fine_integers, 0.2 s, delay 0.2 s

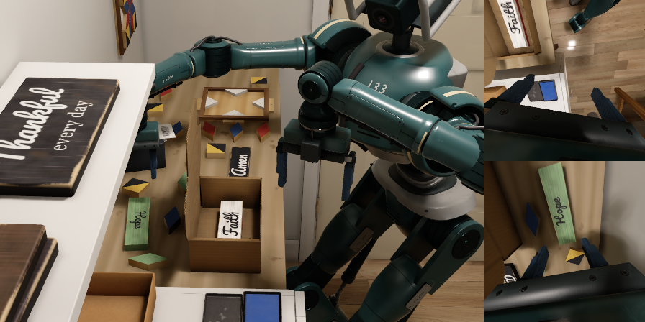R 600 -143 107, -1 1 -100, 95 -32 -1, 64. L 369 250 251, 0 -1 -100, -71 71 0, 110. Base. Camera 926 1211 978, -34 -78 -52, -92 40 0
60007,-14347,10657,-25457,-18267,46,6425,36857,24968,25089,12017,-29013,89,11000,0,0,0

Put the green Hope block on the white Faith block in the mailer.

59994,-14368,10672,-25459,-18266,44,6425,36838,24946,25105,12017,-29014,89,11000,1953,3973,-6
